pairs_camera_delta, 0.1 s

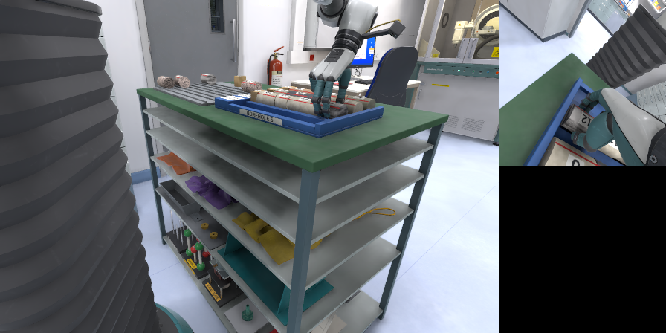R 200 -140 655, 5 89 46, -76 33 -56, 42, tips 15 18 124, 25 76 125, 7 76 125, -10 43 56, -22 42 51. Base. Camera 1060, 1 -91 -41

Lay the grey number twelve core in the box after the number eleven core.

position x=+0 y=+1 z=+1 rotation rx=+0.1 ry=+0.0 rz=+0.0 grip=-12 thumb thumb_x=+0 thumb_y=-1 thumb_z=+0 index index_x=+0 index_y=+1 index_z=+0 middle middle_x=+0 middle_y=+0 middle_z=+0 ring ring_x=+0 ring_y=-1 ring_z=+0 little little_x=+0 little_y=+0 little_z=+0 | base forward=+0 left=+0 turn_left=+0.0
